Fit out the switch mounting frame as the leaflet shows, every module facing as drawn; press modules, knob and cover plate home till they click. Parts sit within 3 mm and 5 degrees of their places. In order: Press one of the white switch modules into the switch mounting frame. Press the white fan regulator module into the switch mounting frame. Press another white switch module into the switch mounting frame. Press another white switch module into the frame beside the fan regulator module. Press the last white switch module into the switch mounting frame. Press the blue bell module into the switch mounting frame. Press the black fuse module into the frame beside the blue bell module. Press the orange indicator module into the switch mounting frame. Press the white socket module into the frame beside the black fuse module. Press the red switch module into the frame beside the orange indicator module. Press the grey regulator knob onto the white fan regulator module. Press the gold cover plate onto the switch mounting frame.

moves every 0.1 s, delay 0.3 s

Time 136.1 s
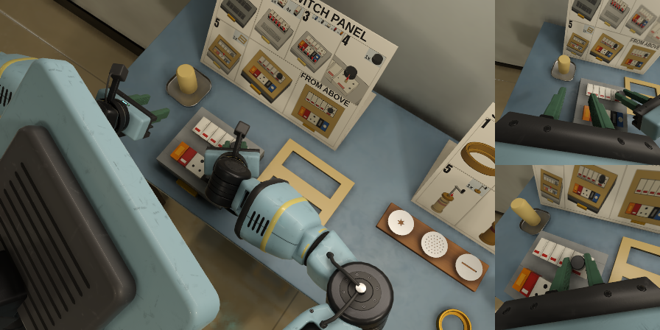C570 R493750351504576565600500495026e541688261 L451725362540575553579500439043e359681366

hold
hold
hold
hold
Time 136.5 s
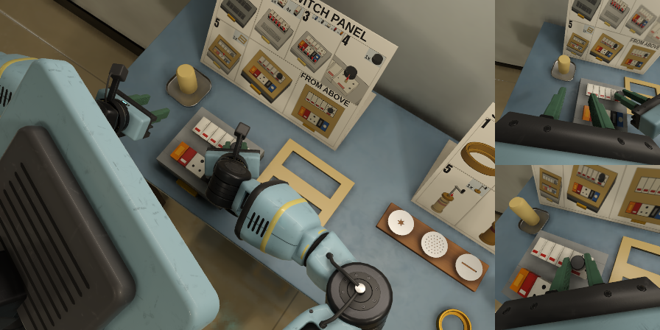C570 R493752351504575566600499494026e541689261 L451725362540575553579500439043e359681366

hold
R499503499e499499501
R499506499e499500501
R499507499
R499506499
R499506499
hold
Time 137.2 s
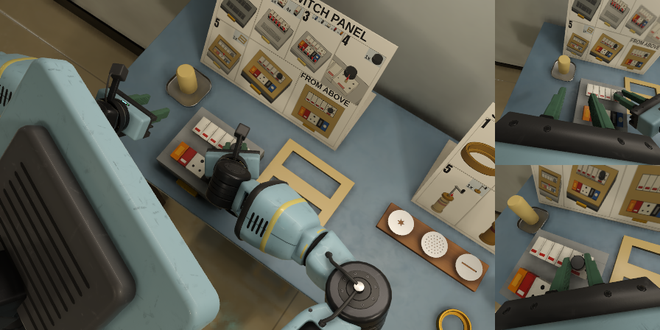C570 R493753351504575566600499494026e541689261 L451725362540575553579500439043e359681366

hold
R499503499
R499500499
R499499499
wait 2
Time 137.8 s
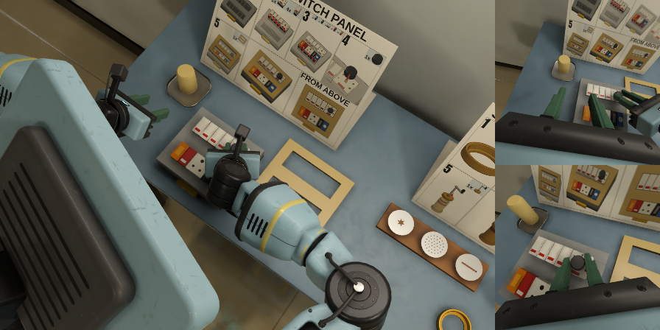C570 R493753351504575566600499494026e541690261 L451725362540575553579500439043e359681366

R499499499500500500515
R499499499500500500513
hold
hold
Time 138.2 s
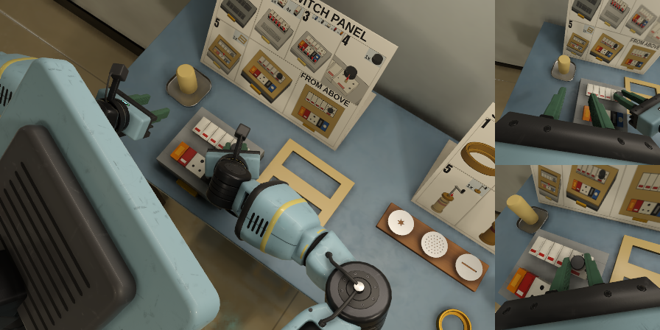C570 R493753351504575566600500494035e541690261 L451725362540575553579500439043e359681366

hold
hold
R501491501
R502481501500498500500
R506476499500493500500
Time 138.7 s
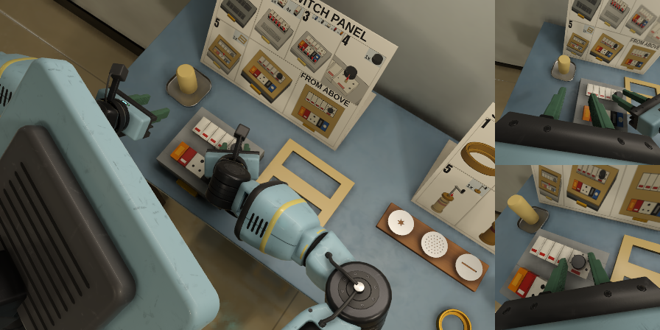C570 R493753351504575566600500494039e541690261 L451725362540575553579500439043e359681366

R510477496500487500500e514478482
R515484492501483500500e516480477
R520493489501483501515e516485474
R525499488501483501500e515488473
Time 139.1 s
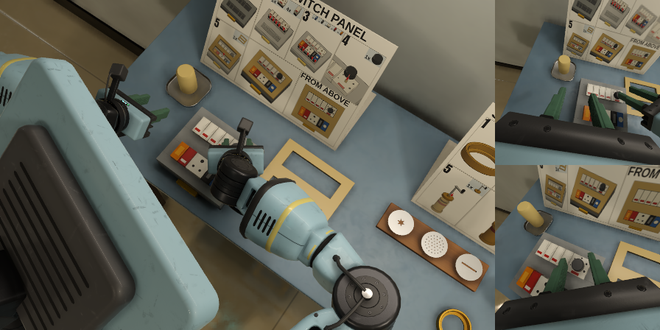C570 R494745351499575566600499502039e543685259 L451725362540575553579500439043e359681366

R527501488501483500500
R526503487501485500500
R525502489501486501500
R524504489501486501500
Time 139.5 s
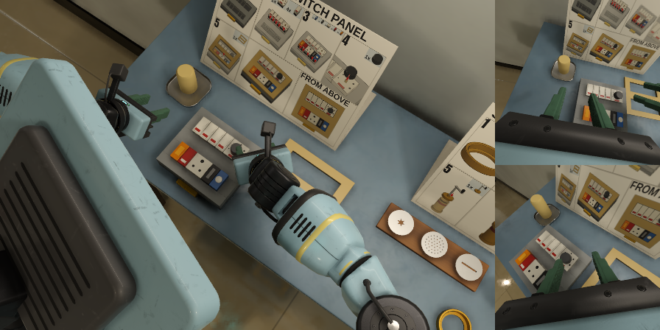C570 R504742346482574565596500528054e550678248 L451725362540575553579500439043e359681366

R524505489501486500500e509524477
R525506487501485500500
R525507487500484500500
R524508488501483501500
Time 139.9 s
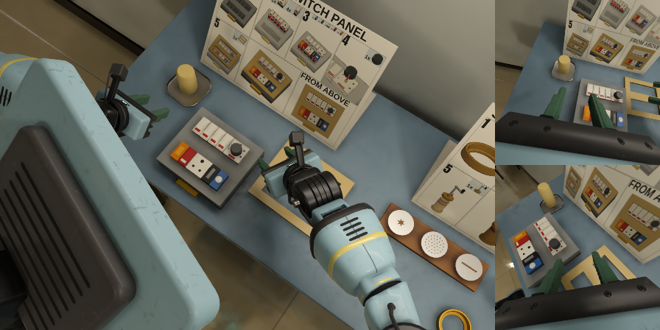C570 R515743340468573560588500547054e554677239 L451725362540575553579500439043e359681366

R521512489501483501500
R517516491501484501500
R510516494501486500500
R504515497501490500500
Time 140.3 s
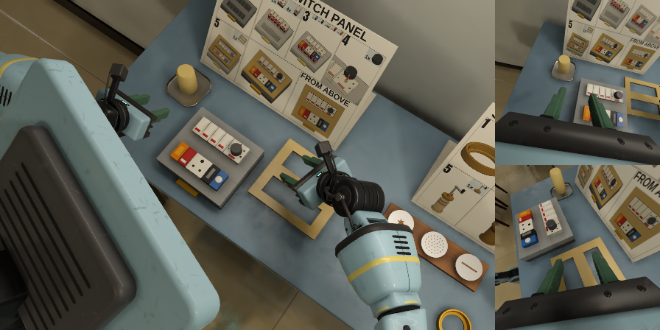C570 R526746335453572551574500567054e556689232 L451725362540575553579500439043e359681366

R502510499
R501505500
R500501500
hold
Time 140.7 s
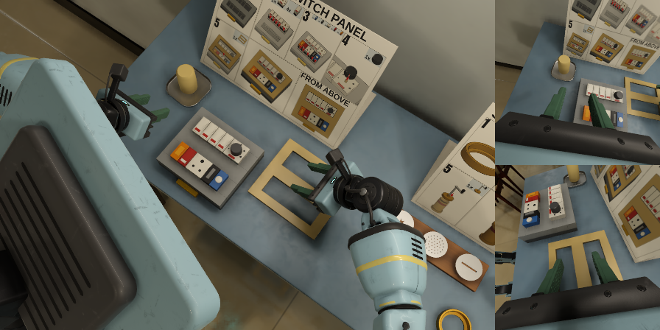C570 R529753332444571543561500579054e554696234 L451725362540575553579500439043e359681366

hold
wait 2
R500514500
R499527500499499500500
R499529500499499501500
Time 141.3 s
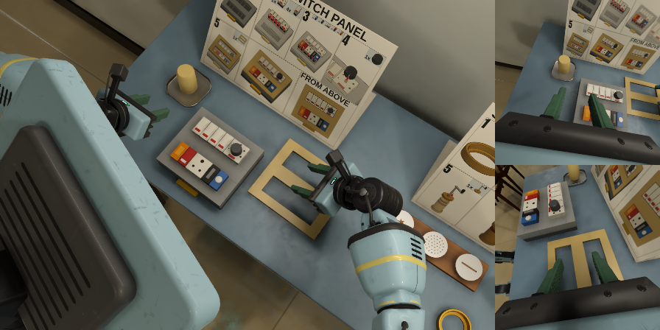C570 R530754332444571543561499579054e554697234 L451725362540575553579500439043e359681366

R500522501
R500516500
R500510500
R500505500
